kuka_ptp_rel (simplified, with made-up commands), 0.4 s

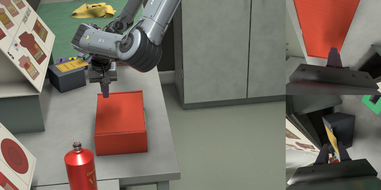R joints 26 31 -68 20 9 65 -37, 507 -359 94, 62 72 -30, -26 -17 -95, 33. L joints 29 33 -61 99 -68 -39 43, 351 89 159, 2 -26 -97, 100 8 0, 0. Torso joints 738. Base. Camera 109 1569 954, 7 -88 -48, -100 -4 -7

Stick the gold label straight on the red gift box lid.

R: PTP_REL {A1 -0.27, A2 0.61, A3 -0.05, A4 1.21, A5 0.29, A6 -0.58, A7 0.30}
R: GRIP(0.0)
L: GRIP(0.5)
